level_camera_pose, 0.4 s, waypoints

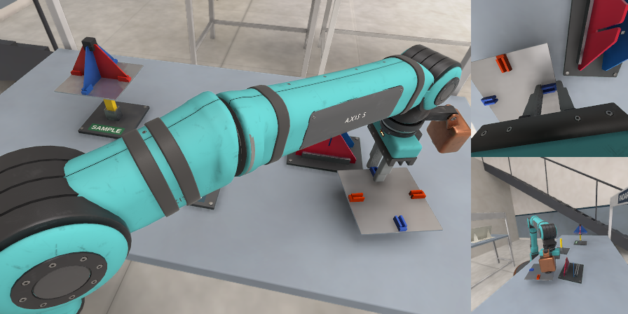R 305 492 437, 1 100 0, -6 0 100, 27. Base. Camera 557, 1 72 69, 100 -1 0
R576623359501600500494500600027 B500500500

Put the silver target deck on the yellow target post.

R537605368506600500507500600000
